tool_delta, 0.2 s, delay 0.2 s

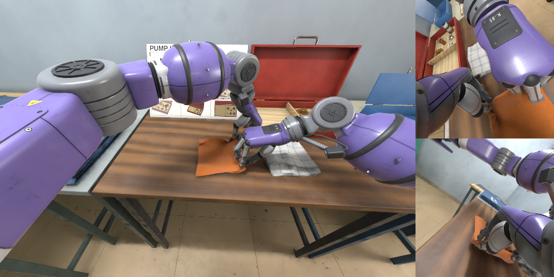R 101 313 258, -33 94 2, -94 -33 6, 0, tips 14 35 125, 24 49 125, 6 50 125, -10 43 56. L 105 312 361, -35 94 1, -92 -34 -17, 0, tips 15 -33 124, 23 -45 124, 7 -45 124, -10 -43 56. Base. Head 3 41. Camera 1151, 0 66 75, 100 0 0

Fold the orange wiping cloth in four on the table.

R500477507507500500499t503520492i497492497m500493496r499500500 L505476506507501500501t502484495i498505497m498506496r500500500 B500500500
